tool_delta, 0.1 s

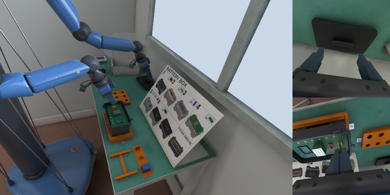R -124 495 619, 36 92 15, -38 0 93, 6. L 53 536 1006, 38 91 18, -42 0 91, 86. Base. Camera 621, 5 60 80, 100 -8 0

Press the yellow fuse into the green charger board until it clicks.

R504499507500500501494 L500500500 B500500500
